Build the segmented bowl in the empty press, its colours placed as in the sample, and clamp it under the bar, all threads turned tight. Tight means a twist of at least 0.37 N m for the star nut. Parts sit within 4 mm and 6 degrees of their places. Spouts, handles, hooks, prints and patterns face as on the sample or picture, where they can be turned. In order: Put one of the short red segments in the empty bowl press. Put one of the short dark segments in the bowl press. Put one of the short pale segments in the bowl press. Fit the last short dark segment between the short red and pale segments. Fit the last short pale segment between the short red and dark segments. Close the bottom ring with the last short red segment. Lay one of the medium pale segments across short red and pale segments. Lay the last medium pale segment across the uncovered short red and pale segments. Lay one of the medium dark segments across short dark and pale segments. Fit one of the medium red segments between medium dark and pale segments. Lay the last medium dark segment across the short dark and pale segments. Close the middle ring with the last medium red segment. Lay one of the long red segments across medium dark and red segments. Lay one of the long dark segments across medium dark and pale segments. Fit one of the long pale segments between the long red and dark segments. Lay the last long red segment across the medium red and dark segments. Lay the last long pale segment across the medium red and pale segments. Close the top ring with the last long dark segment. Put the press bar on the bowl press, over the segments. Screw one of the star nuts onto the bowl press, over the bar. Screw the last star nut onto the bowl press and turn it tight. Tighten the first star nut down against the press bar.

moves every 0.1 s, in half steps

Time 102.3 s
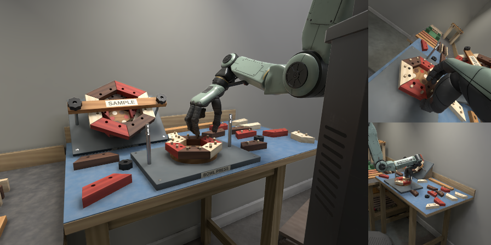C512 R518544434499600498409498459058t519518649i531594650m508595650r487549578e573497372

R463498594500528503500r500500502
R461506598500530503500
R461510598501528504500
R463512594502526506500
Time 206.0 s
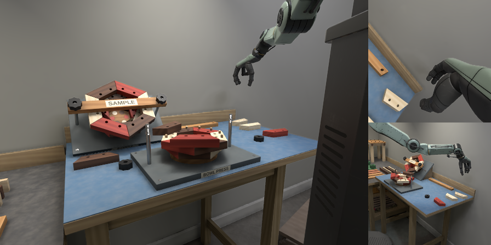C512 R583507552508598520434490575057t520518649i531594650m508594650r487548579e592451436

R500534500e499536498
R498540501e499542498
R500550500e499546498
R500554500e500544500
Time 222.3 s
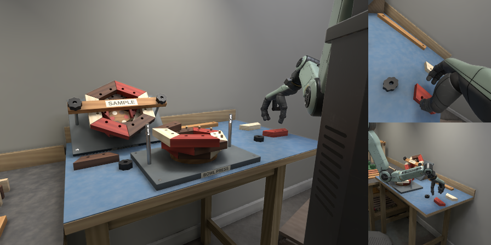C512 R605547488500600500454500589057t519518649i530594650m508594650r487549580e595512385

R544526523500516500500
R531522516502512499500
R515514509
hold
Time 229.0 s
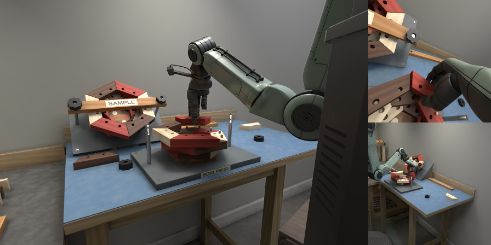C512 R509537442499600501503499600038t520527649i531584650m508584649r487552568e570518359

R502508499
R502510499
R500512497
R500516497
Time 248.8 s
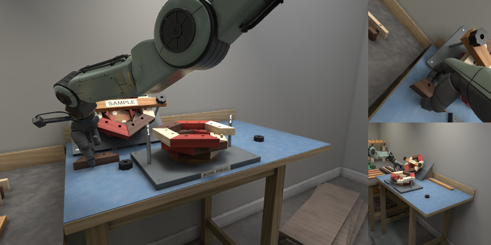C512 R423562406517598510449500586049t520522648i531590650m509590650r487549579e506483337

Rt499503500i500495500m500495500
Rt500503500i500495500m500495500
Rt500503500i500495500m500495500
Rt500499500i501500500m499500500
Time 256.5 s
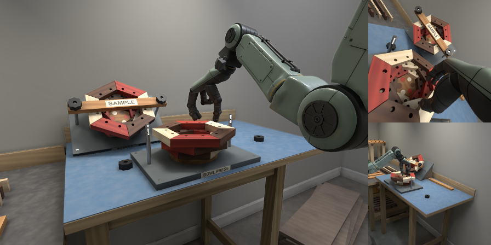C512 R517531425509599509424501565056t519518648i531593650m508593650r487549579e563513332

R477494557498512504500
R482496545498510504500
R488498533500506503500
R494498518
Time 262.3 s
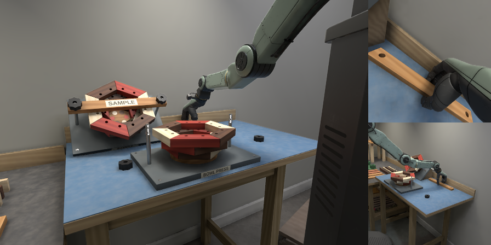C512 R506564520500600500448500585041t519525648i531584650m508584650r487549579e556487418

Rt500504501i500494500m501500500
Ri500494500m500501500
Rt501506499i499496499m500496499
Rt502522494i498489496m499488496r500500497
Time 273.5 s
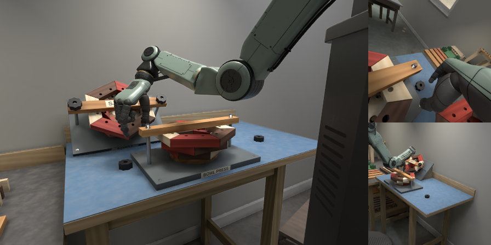C512 R459541411500600500449500414033t520520649i519592650m508552590r487548580e537501386

R477544462500446500500
R478542464500452500500
R482538468500460500500
R487530474501468502500
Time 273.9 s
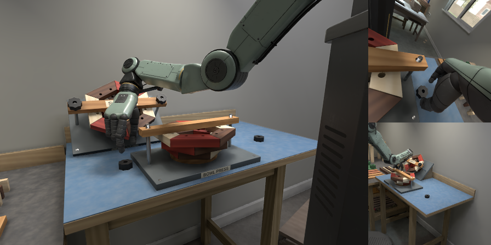C512 R455550404501600500482500402033t520520649i519592650m508552590r487548580e527495386

R489524480500474503500
R494516487498484501500
R499506496500494500500
hold
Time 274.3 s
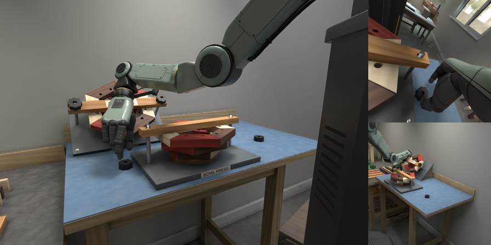C512 R454553401500600500492500400033t520520649i519592650m508552590r487548580e523492386

R500500500
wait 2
R500514497500502500500
R499530496500504500500
R500540497
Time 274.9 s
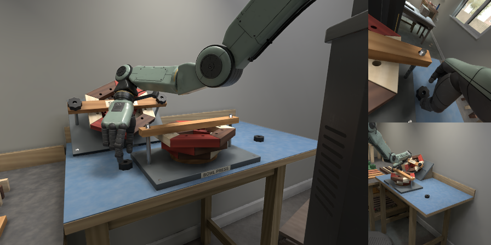C512 R454557401500600500490500400033t520520649i519592650m508552590r487548580e523492386

R500538500
R500530500
R500518500
R502508499
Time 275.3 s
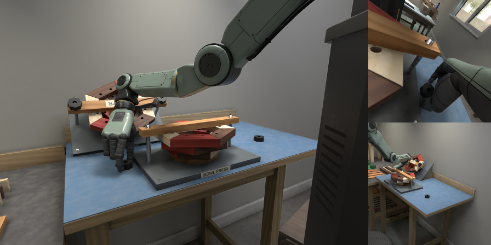C512 R454563401500600500490500400033t520520649i519592650m508552590r487548580e523491386

hold
hold
hold
Rt500504500i500497500
Rt500506500i500495500
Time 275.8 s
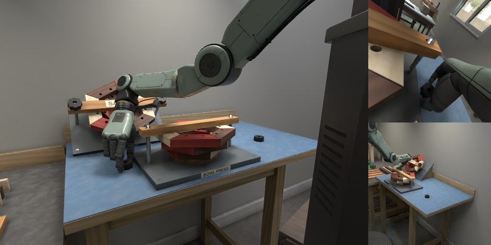C512 R454564401500600500490500400031t520522649i519591650m508552590r487548580e523492386

hold
Rt500504500i500495500
Rt500504500i500495500
Ri500495500
Rt500506499i501493499m500500499
Rt501522494i503478494m500500497r500500497
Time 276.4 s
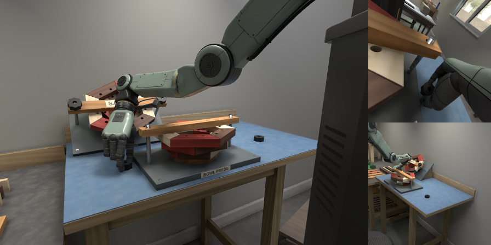C512 R454564401500600500490500400024t520526649i520586650m508552589r487548580e523492386

Rt503536488i506464488m500500496r500500496
Rt504539486i507462486m500500496
R501486504500504500500t504540486i507460485m500500496r500500496
R502462512500508500500m500500496
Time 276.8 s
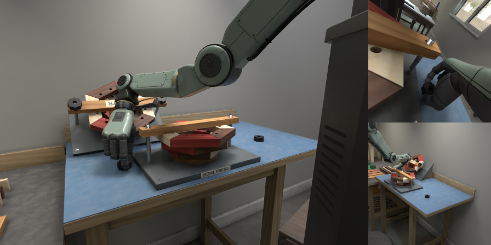C512 R454562401500600500489500401000t519546644i530565645m508552584r487548575e523492386

R504444527500516500500t505525490i497478490m500500496r500500497
R507438551500530500500t506520492i502481492m500500496r500501497
R510440566500538500500t503485506i497517506m500500508r500500506
R507462546500526500500t503488506i497514506
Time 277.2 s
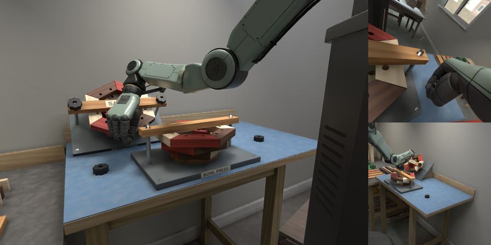C512 R455549411500600500469500405000t517550644i524562645m508552582r487549573e528494390

Rt503492505i497509505
R500502500t501502502i499501502
R499500498500500500500t500506500i500495500r500500501
Rt500506500i501494500
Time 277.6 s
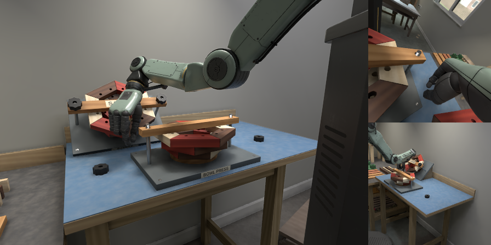C512 R455548413500600500465500406000t520544649i521572651m508552590r487548579e529494390

Rt500505500i501494500
Rt500504500i501494500
R497498497500502500500t500495500i499503500
R492494491500506500500t500490500i499508500
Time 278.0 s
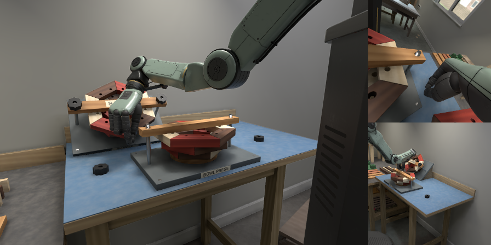C512 R455548413499600500464500407000t519548649i522566651m508552590r487548580e529494390

R487492484500508500500t500487500i499511499
R482492478500512500500t500488500i499512500
R479496474500516500500t500488500i498512500
R475498472500518500500t500489500i498512500
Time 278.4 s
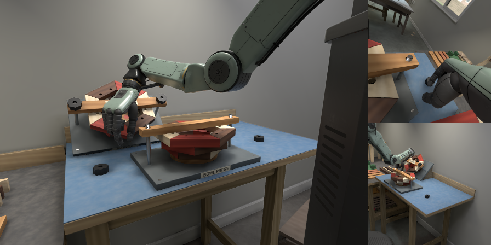C512 R451546408500600500456500410015t519532649i521580650m508552590r487548580e529496387

R473500470500518500500t500488500i499511500
R475504469500518500500i500508500
R475508472500518500500
R475508472500518503500
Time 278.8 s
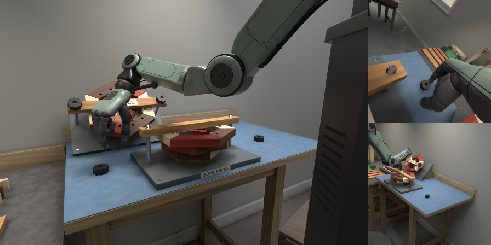C512 R445547402501600500444501417032t519521649i520591650m508552590r487548580e529498383

R479510474500516503500
R481512477500514500500
R481510479500512500500
R485512481500512500500
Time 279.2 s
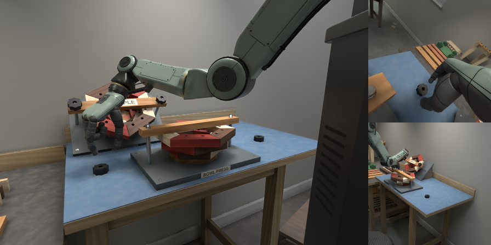C512 R441549396500600500435500424032t519521649i520592650m508552590r487548580e530500379

R487512484500510500500
R490512488501508502500
R491510489501506502500
R492508491500504500500
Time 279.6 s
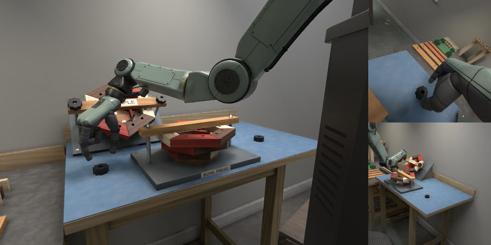C512 R438552393500600501430501429032t519521649i520592650m508552590r487548580e531501377

R495506494498504501500
hold
hold
R500506500500494500500
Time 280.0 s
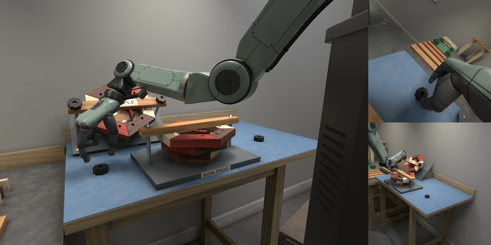C512 R437553392500600500429500430032t519521649i520592650m508552590r487548580e531501376

R500512500500490500500
R500516503500492500500
R501522502500494500500
R502532499500496500500
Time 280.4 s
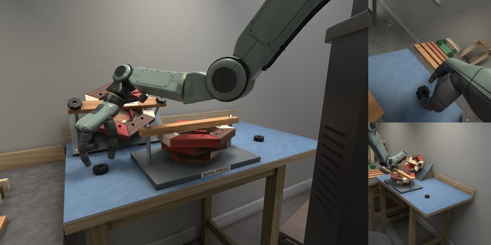C512 R437557393500600500433500426032t519521649i520592650m508552590r487548580e529500377

R502536499
R500530500500498500500
R500518500
R500508500
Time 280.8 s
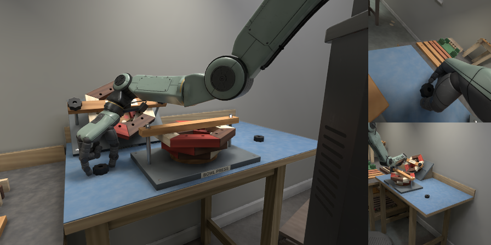C512 R437563393500600500434500425032t519521649i520592650m508552590r487548580e528499378

hold
hold
Rt500504500i499497500
Rt500507500i499494500
Ri500494500
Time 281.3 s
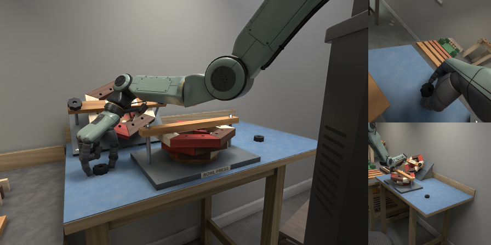C512 R437564392500600500434500425028t519524649i519590650m508552590r487548580e529499378

Rt500505500i501493500
Rt500504500i501493500
Rt500500499i500496500
Rt501514497i502484496m500500498r500500498
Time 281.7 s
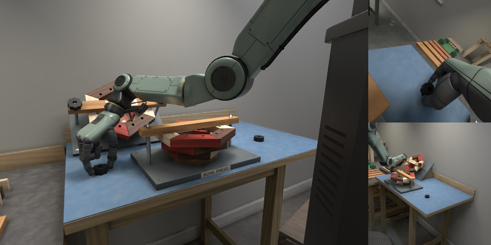C512 R437563392500600500434500425022t519527649i520585651m508552590r487548580e529499378

Rt503530491i505470490m500499496r500500496
R501496504t504541485i507460484
R505476516500502500500m500500496r500500496
R510452531500504500500t505541485i506461484m500500496r500500497
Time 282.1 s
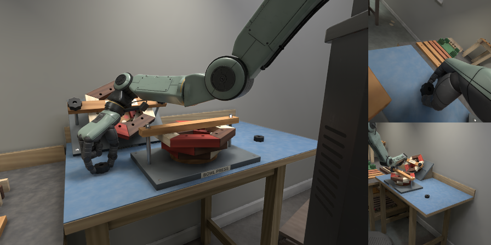C512 R438561394500600500434500425019t519529648i521582650m508552586r487548576e529499378

R519440552500506500500m500500496r500500497
R525436570500508500500m500500496r500501497
R530438579500510500500
R531442580502512499500m500500496r500501497
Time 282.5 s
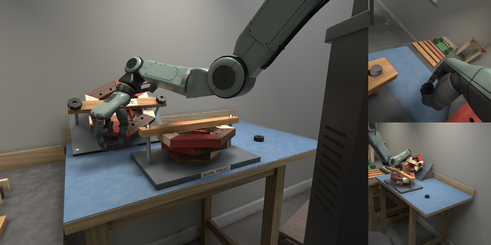C512 R443548408499600500429499429019t519529648i521582650m508552581r487549572e531499384

R533446576500510497500
R535452569499508498500m500501497r500501497
R531460557500508500500
R527468545502506499500
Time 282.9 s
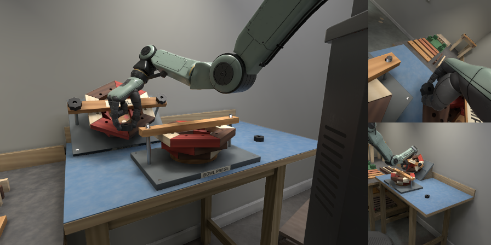C512 R450537424499600500424500435019t519529648i521582650m508553577r487550569e533496391

R521476532502504499500t506541485m500501499r500502499
R515484521
R508492509499502498500
hold
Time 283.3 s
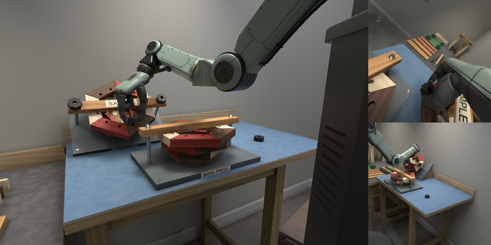C512 R454533429500600500423500437020t519529648i521582650m508554576r487552568e534495394

R500500500
hold
hold
B494500500
B484500500
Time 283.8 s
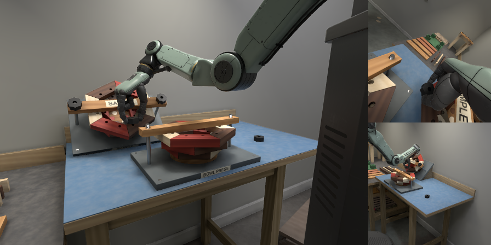C512 R454533428500600500423500437020t519529648i521582650m508554576r487552568e534495393

B472500500
B462500500
Rt507541484 B454500500
B449500500
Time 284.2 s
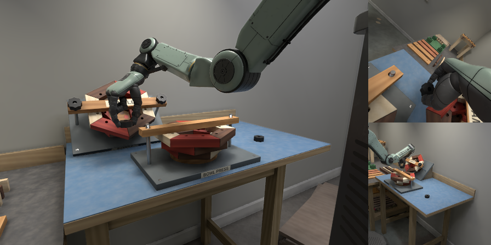C512 R451533412500600500423500437020t520529648i521582650m508554576r487552568e532495378

R500500500 B446500500
B445500500
B446500500
B450500500
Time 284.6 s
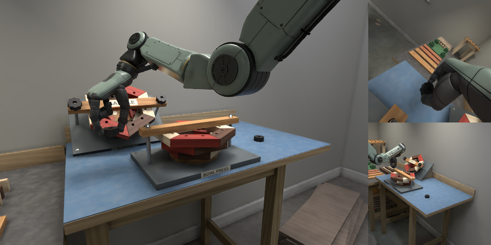C512 R447533388500600500423500437020t521529648i521583650m508554576r487552568e528495354

B456500500
B464500500
B474500500
B485500500
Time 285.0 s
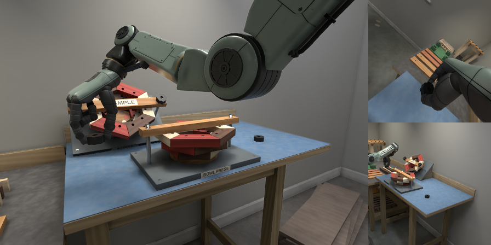C512 R445533371500600500423501437020t521529648i521583650m508554576r487552568e526495337

hold
hold
hold
hold
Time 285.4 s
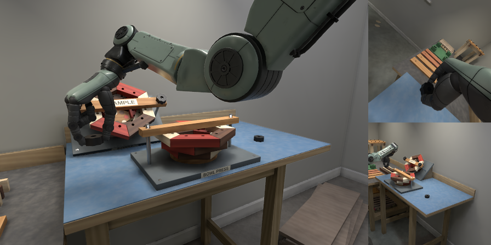C512 R445533371500600500423500437020t521529648i521583650m508554576r487552568e525495336

hold
R514490514500502500500
R530482537500506500500
R544474552500508500500
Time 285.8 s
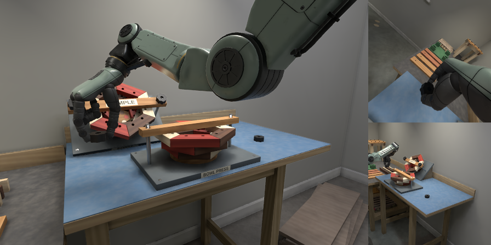C512 R448531374500600500421500438020t521529648i521583650m508554576r487552568e527495338

R552470555500510500500
R558470556500510500500
R562472555500510500500
R559478550500508500500
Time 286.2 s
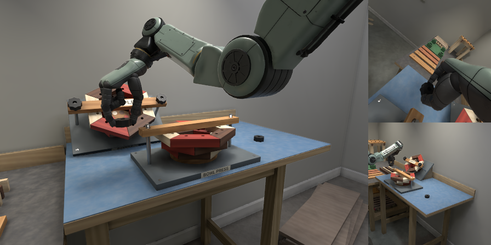C512 R461525387500600500417500445020t521529648i521583650m508554576r487552568e533495343

R552486542500508500500
R545496536500506500500
R537504527500504497500
R526508520500504497500
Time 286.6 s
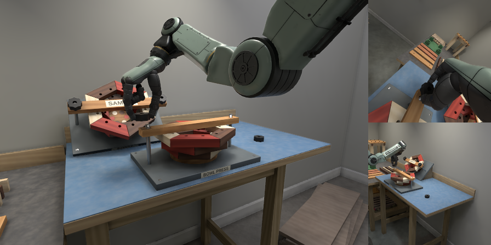C512 R471524395500600500414500449020t521529648i521583650m508554576r487552568e538495347

R517508512500504500500
R509506505
R503502503502500499500
R500500500
